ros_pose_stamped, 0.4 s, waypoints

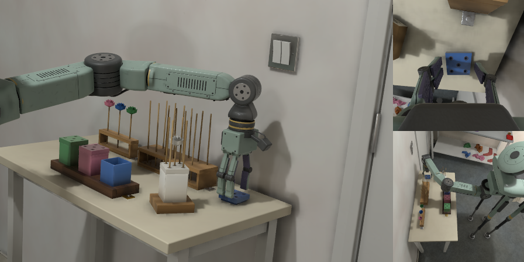R 783 -299 38, 0 0 -100, 99 13 0, 70. Base. Camera -317 -1263 520, 68 69 -23, 72 -68 8
pose: {position: {x: 0.7831, y: -0.2988, z: 0.0375}, orientation: {x: -0.659, y: -0.752, z: -0.001, w: 0.001}}
gripper: {position: 0.0697}
base: {forward: 0.0000, left: 0.0000, turn_left: 0.000}

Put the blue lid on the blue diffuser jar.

pose: {position: {x: 0.7834, y: -0.2982, z: 0.0270}, orientation: {x: -0.659, y: -0.752, z: -0.001, w: 0.001}}
gripper: {position: 0.0497}
base: {forward: -0.0002, left: 0.0001, turn_left: 0.000}
